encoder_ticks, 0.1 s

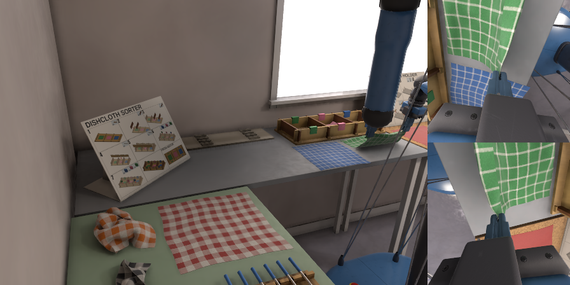R joints 5 -24 123 1 -90 -95, 320 -234 96, 16 0 -99, 99 0 16, 2. L joints -49 -7 109 -7 -96 -42, 320 -20 96, 16 0 -99, -99 0 -16, 2. Torso joints 787. Base. Camera -765 1124 629, 87 -32 -38, -34 -94 0
2106,1775,3445,2057,1026,967,2,1490,1971,3286,1969,955,1568,2,787,0,0,2048

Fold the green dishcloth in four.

2111,1756,3447,2058,1035,961,0,1476,1960,3288,1978,955,1585,0,787,0,0,2048
